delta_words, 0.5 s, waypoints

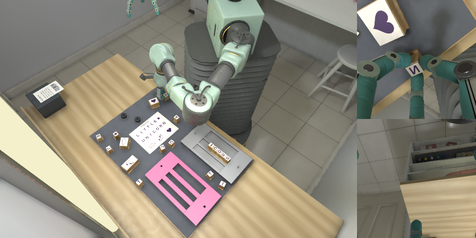R -181 646 1112, 0 100 0, 13 0 -99, 142, tips 0 -82 147, 71 41 147, -71 41 147. L -70 838 723, 0 100 1, -52 -1 85, 15, tips 0 14 146, 15 -7 147, -15 -8 146. Base. Camera 882, -1 82 57, 100 1 0

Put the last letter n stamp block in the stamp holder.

R right 0 tipaway 0 L right 36 up 48 near 56 ccw 4 close 15t500498499i493502497m506503497
